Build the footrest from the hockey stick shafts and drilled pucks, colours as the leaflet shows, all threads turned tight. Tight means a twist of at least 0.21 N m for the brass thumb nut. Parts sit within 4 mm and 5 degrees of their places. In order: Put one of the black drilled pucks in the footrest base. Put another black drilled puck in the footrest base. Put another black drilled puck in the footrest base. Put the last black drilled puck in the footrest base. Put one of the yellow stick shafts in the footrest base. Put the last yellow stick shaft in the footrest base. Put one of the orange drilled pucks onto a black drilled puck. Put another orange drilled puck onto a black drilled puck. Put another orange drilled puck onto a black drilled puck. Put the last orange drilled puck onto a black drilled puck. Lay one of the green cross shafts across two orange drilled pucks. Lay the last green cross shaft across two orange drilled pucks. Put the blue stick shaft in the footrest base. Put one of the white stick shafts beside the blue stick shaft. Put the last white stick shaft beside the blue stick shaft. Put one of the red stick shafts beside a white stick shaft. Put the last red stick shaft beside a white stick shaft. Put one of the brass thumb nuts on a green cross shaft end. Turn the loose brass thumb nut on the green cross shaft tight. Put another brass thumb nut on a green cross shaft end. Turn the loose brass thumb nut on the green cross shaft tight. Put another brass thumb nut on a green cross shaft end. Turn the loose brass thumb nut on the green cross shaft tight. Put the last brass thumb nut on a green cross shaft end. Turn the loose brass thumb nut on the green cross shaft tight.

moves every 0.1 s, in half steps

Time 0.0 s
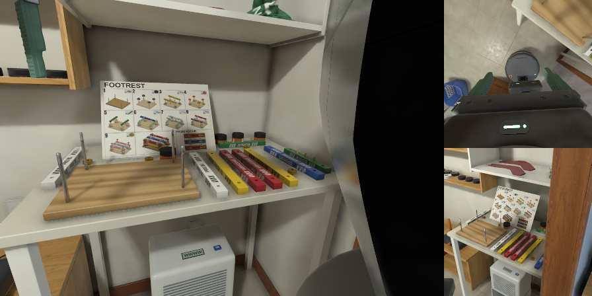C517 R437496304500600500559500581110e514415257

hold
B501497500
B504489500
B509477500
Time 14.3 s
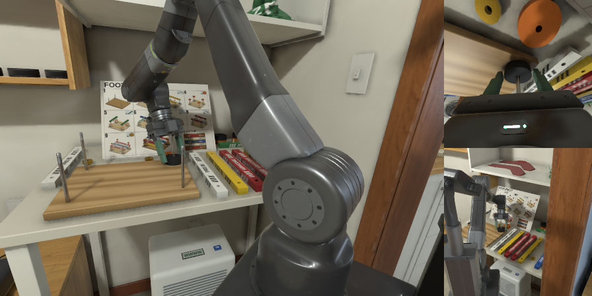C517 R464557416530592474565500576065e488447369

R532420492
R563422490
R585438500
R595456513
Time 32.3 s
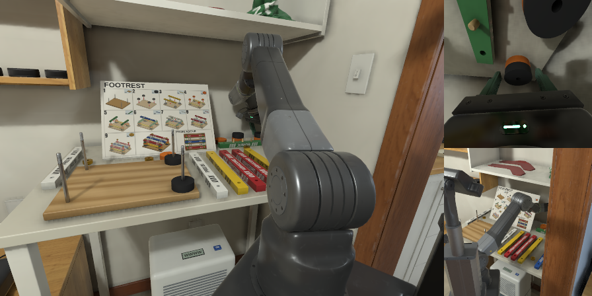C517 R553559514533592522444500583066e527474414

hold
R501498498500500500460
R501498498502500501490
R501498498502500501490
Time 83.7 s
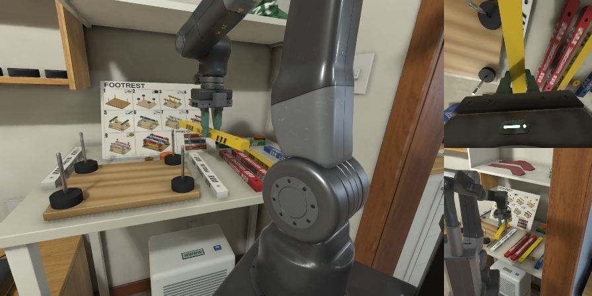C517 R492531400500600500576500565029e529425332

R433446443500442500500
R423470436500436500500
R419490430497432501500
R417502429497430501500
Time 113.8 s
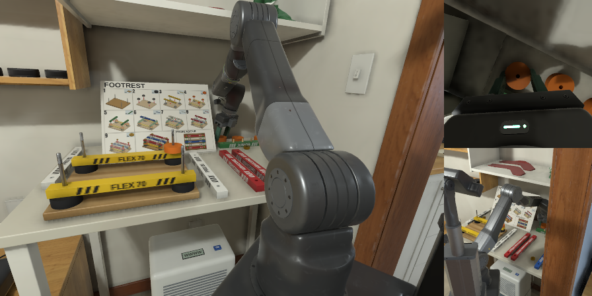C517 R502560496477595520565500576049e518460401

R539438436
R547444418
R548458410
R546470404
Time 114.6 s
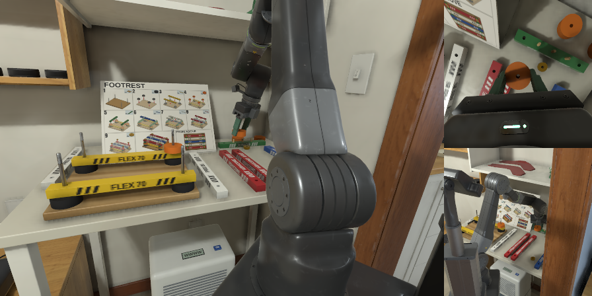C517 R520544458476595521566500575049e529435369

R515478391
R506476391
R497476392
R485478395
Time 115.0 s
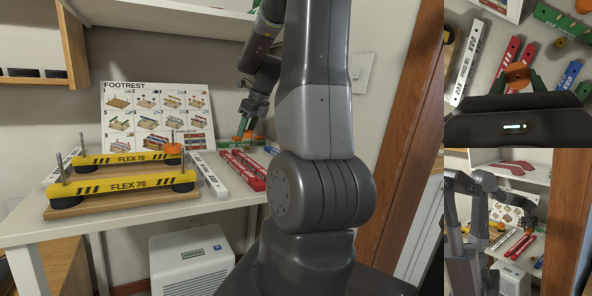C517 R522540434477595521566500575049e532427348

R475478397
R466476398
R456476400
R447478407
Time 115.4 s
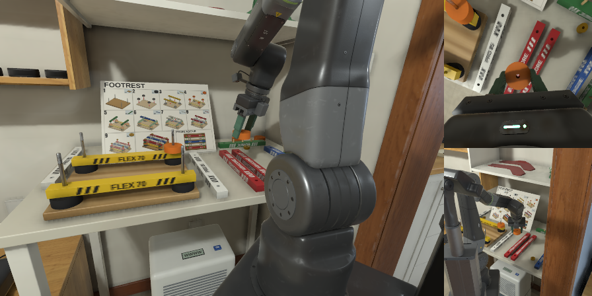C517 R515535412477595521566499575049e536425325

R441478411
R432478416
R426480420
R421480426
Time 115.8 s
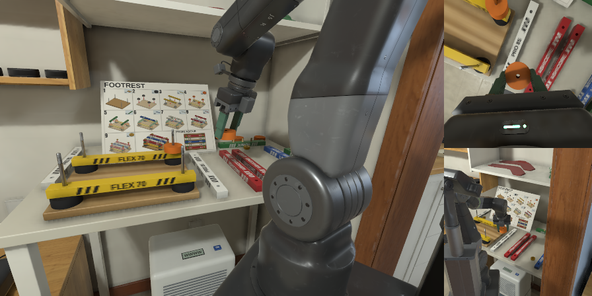C517 R502530393477595521566499575049e547426309

R427482438
R455490463
hold
hold
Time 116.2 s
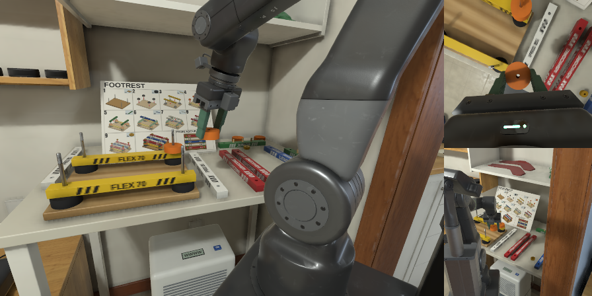C517 R492528384477595520565500576049e554427308

hold
hold
hold
R497500501
R497502503
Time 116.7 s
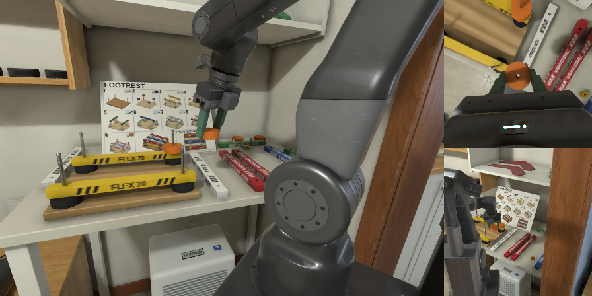C517 R492528384477595520565500576049e554427308

hold
hold
hold
R486498492500480500500
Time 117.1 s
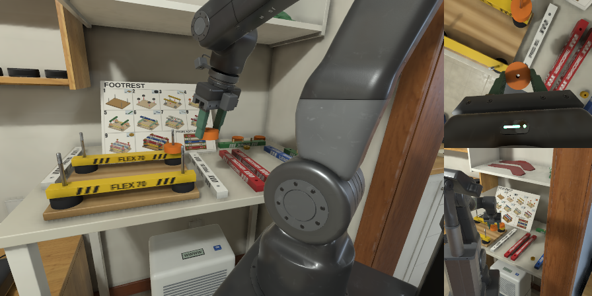C517 R491528384476595520564500577049e553427308

R473498482500458500500
R463500475500442500500
R458500471500434500500
R456498470500432500500
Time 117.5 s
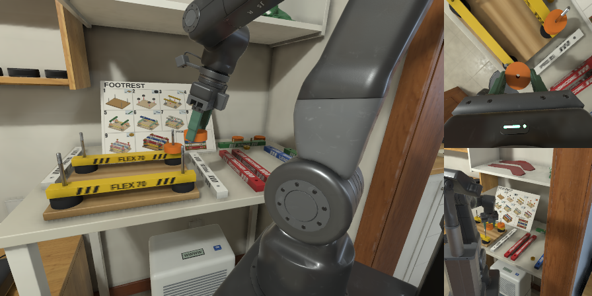C517 R483528379471595508524500597049e551426311

R460498472499434502500
R469498476499448502500
R480500485500466500500
R491500492500484500500
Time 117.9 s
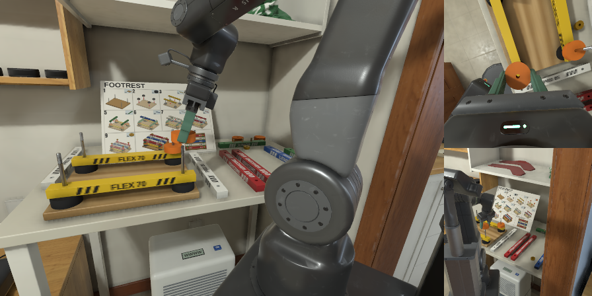C517 R477528374469595497490500599049e548426314

hold
R500498500
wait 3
R500504500
R500510500
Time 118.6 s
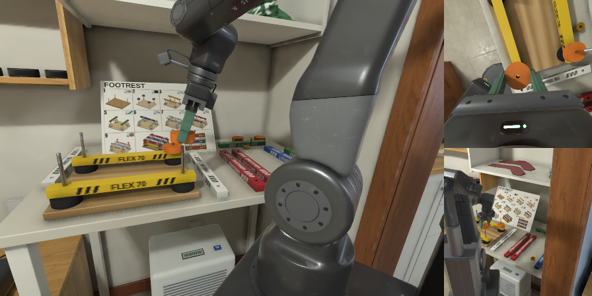C517 R477528374469595497490500599049e547425315

R500514500
R500514500
R500516500
R500516500
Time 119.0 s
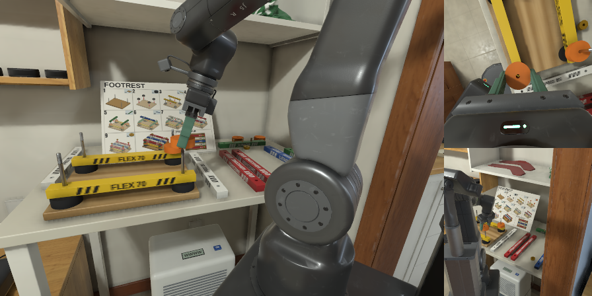C517 R477532374469595497490500599049e545425316

R500510500
hold
hold
R500522500
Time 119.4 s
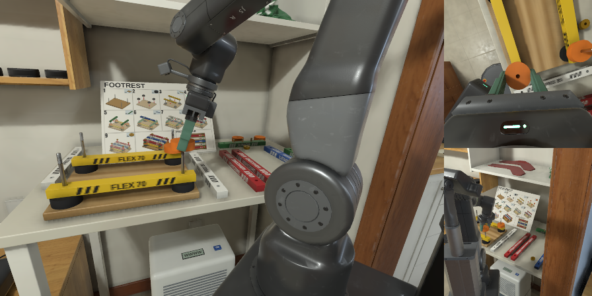C517 R477533374469595497490500599049e545425317

R500546500
R500564500
R500568500
R500552500
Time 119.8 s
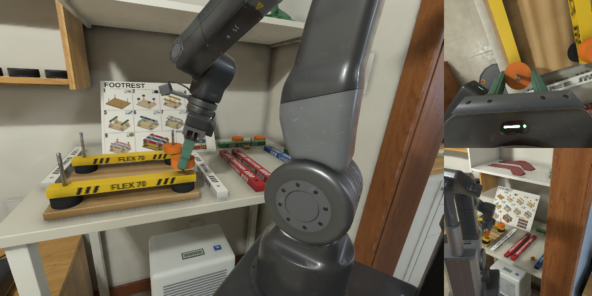C517 R477546374469595497489500599051e536425324

R501530498
R503512499
hold
hold
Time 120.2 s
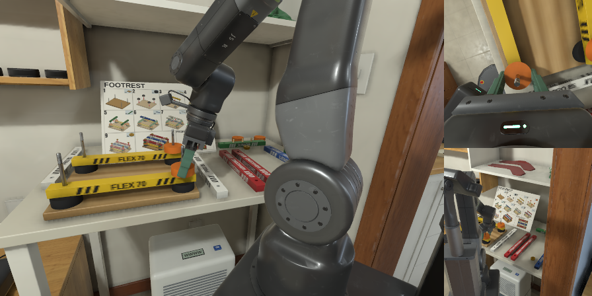C517 R477549374469595497490500599053e533425326

R500500500
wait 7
R500500500500500500521
R500502500
hold
hold
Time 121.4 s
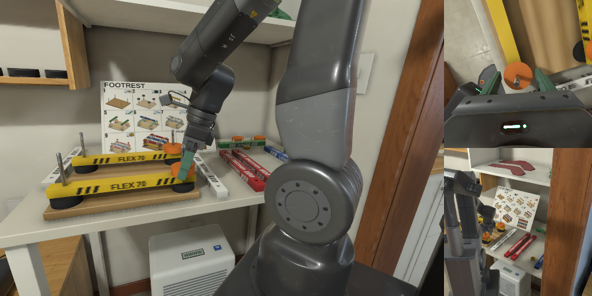C517 R477550374469595497490500599074e533425326

hold
R501500498
R501492498
R500464500
R502434505
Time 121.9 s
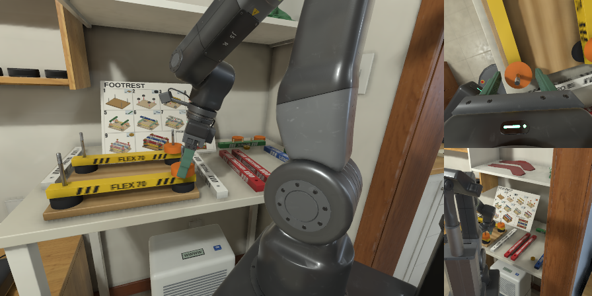C517 R477546374469595497490500599074e535425324

R509418519501504498500
R515418541501510498500
R522442569499516497500
R532474592500518496500
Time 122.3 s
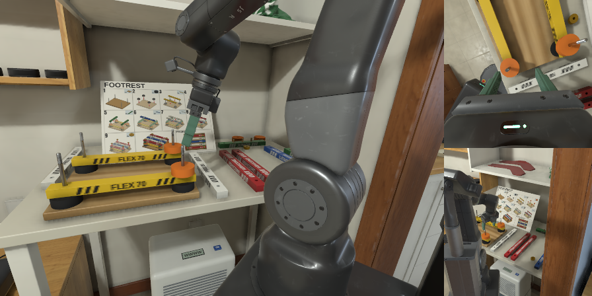C517 R480530383470595499497500600074e542425318

R534500602500518496500
R536512603500518496500
R536518603502518496500
R536518603502518496500
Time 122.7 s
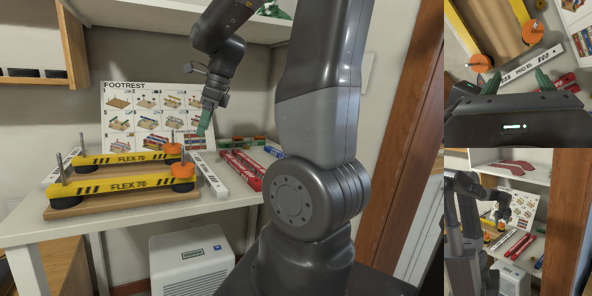C517 R488531406473596503510500599074e532425331

R536518603502518496500
R536518603501518498500
R539518602499518497500
R539518602500518496500
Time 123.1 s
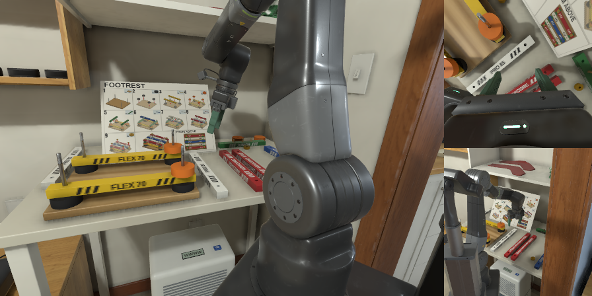C517 R496535428475597505524501597074e526428348

R537518601502518496500
R535516600502518496500
R535516600500518496500
R537516601499518497500
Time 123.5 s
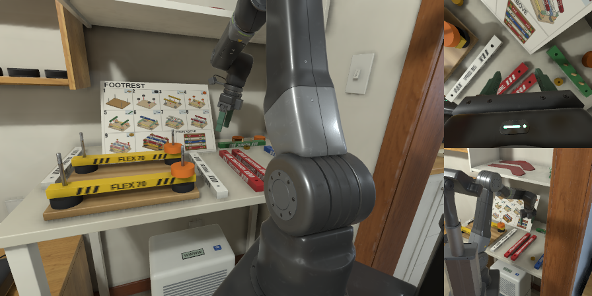C517 R503538451479597508537500593074e523434366

R538516599501518498500
R538516599502518496500
R536514598500516496500
R536514598499516497500
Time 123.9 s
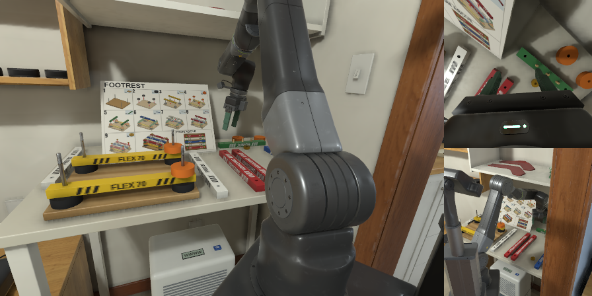C517 R511542474482598509548500588074e523444384

R536514598501518498500
R537514597501518498500
R537514597499518497500
R534514591499516497500
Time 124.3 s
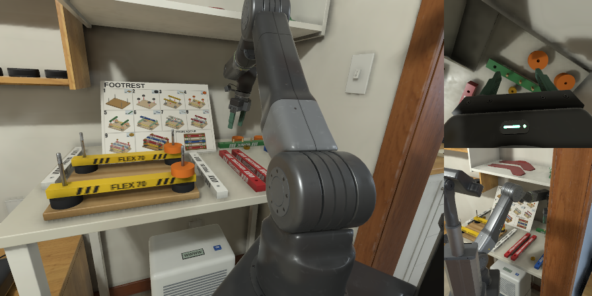C517 R519545496485598510560501580074e525458401

R526510570501512498500
R518504545503508499500
R508500521503504499500
R504498506
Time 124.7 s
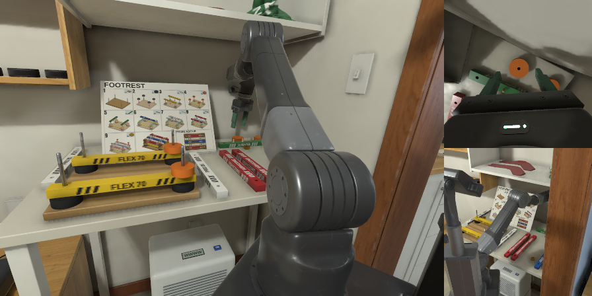C517 R523547508487599511565500576074e525469410

hold
R501498498
hold
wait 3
R501496494
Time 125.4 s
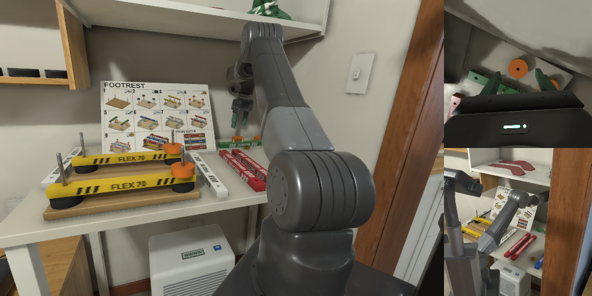C517 R523547508487598512565500576074e526469410

hold
hold
hold
R502526496
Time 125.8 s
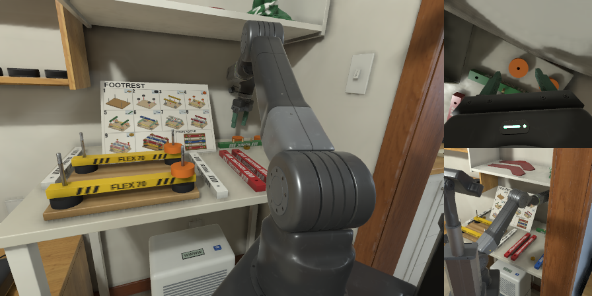C517 R523547508487598512565500576074e526468410

R502552496
R502566496
R502562496500502500500
R502548496
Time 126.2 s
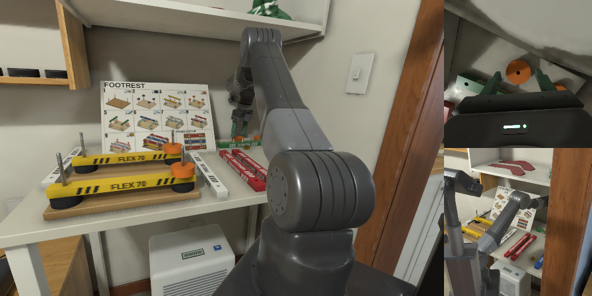C517 R524561507487599511565500576074e525472413

R499530497
R500512496
hold
hold
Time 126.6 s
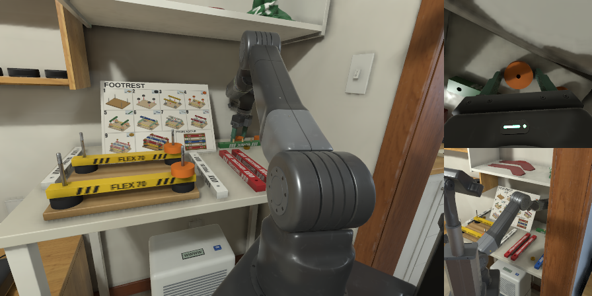C517 R524565507487599511566500575074e525474414

hold
R501498498500500500460
R501498498500500500460
R501498498500500500460
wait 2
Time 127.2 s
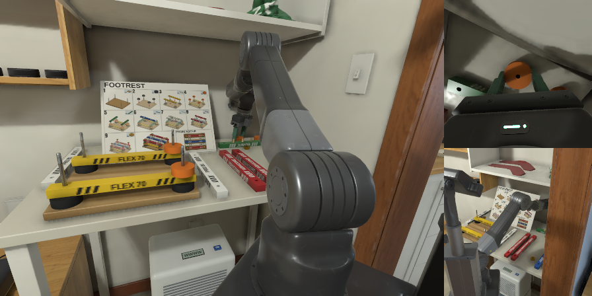C517 R524565507487599511566500575052e525474414

R499498497500500500460
R500494496500500500490
R500478496502500501490
R501458487502500501490
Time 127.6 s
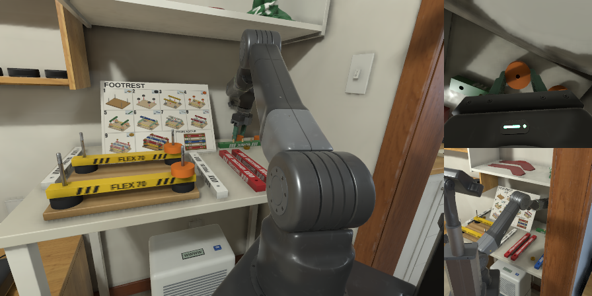C517 R524562507487598512566500575049e525473413

R501442457
R498436425
R489442406
R476456400
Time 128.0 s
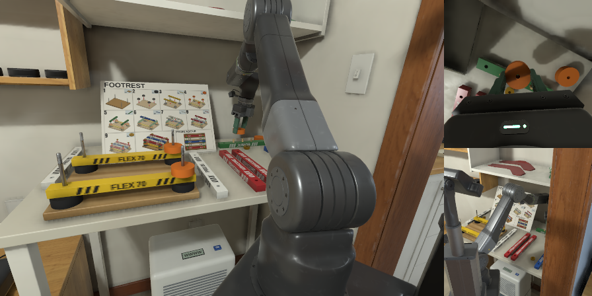C517 R522550491487598512566499575049e526457400

R462468403
R447474407
R435478415
R426478420
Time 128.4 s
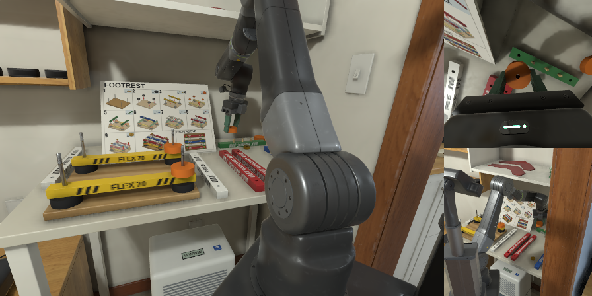C517 R510545471487598512566499575049e522444384

R421478426497498501500
R417478429497496501500
R414482432500494500500
R412482436500494500500
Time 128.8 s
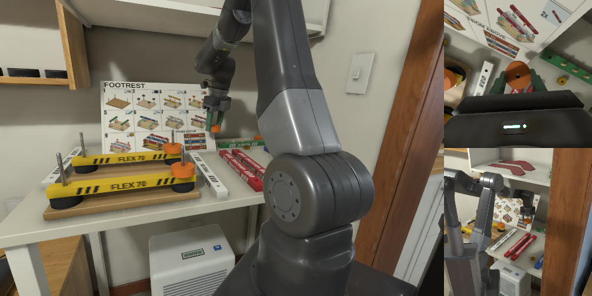C517 R491541456487599511563499577049e516438371

R412480438499494502500
R412480438499492502500
R411482435500492500500
R410482437500492500500
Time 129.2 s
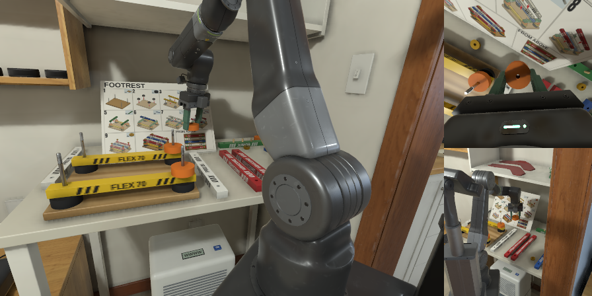C517 R472537442487599511559499581049e511435362

R409482439499492502500
R411482439499494502500
R412480438499494502500
R412480438500492500500
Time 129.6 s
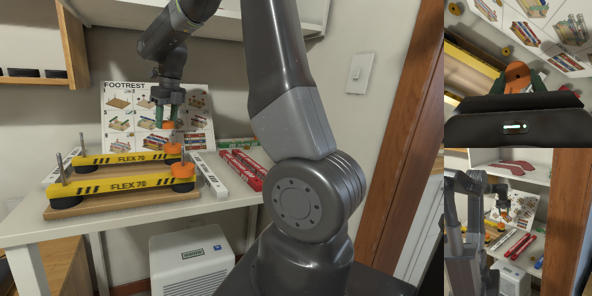C517 R452533429486599510555500584049e506433355

R411482439500492500500
R411484439499494502500
R411482439499494502500
R412482438499492502500
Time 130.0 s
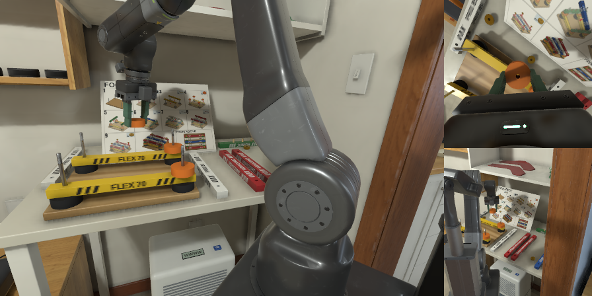C517 R432530415485599509550500586049e500434350

R411482439500492500500
R413482440500494500500
R413486440499494502500
R416492442499492502500
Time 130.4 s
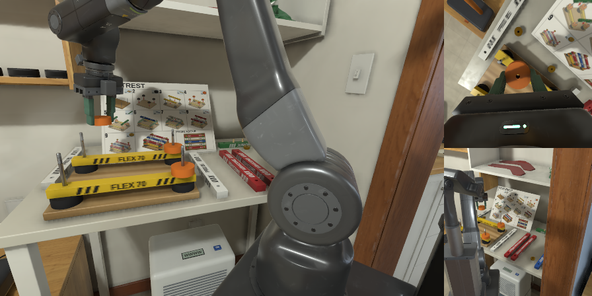C517 R412527402485599508546500589049e492436346

R433502453
R456508470499496502500
R480506485
hold
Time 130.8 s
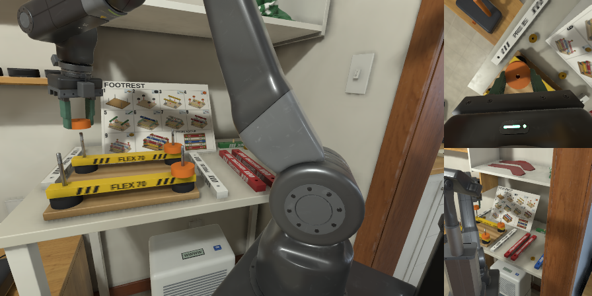C517 R403528396484599507543500590049e486439344

hold
hold
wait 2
R504500502
hold
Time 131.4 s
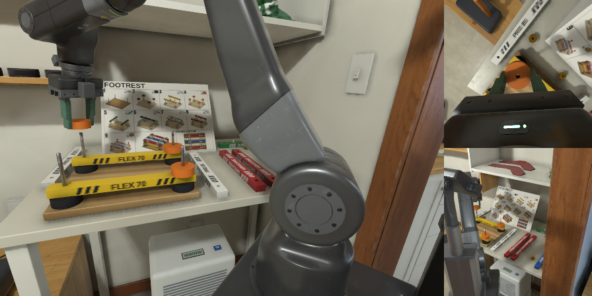C517 R404528396484598507543500590049e486439344

hold
hold
R503502499
R503508499
R503512499
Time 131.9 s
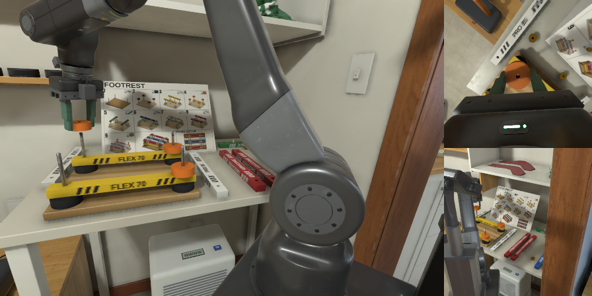C517 R404530396484598507543500590049e486439344

R503512499
R503514499
R503516499
hold
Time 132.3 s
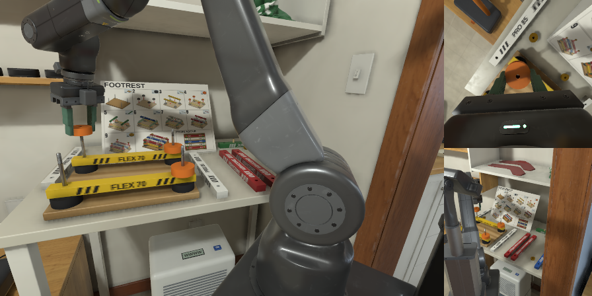C517 R404533396484598507543500590049e485440345

hold
R503498499
hold
R503502499
R503520499
R503542499
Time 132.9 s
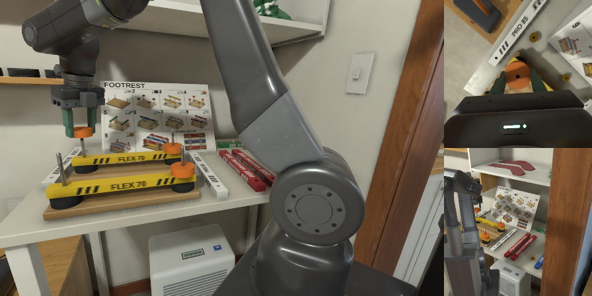C517 R404535396484598507543500590049e484440345

R503560499
R503572499500500500490
R503574499499500497490
R503532499500500500490
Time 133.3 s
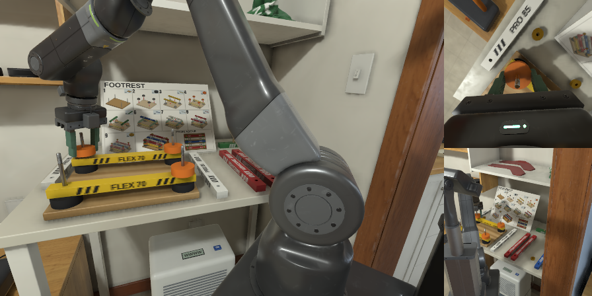C517 R404549396484598507543500590051e479444347

R505508498
R503500499
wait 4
R503500499500500500521
hold
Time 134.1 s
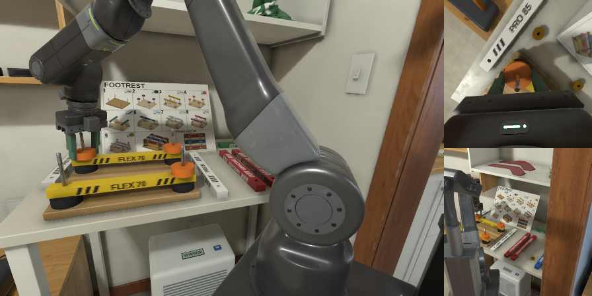C517 R404550396484598507543500590053e479444347

hold
hold
hold
hold
R504482500
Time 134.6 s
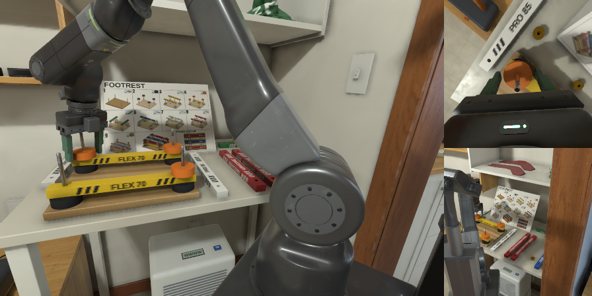C517 R404550396484598507543500590074e479444347

R508454497
R530446487
R566464470
R592480464
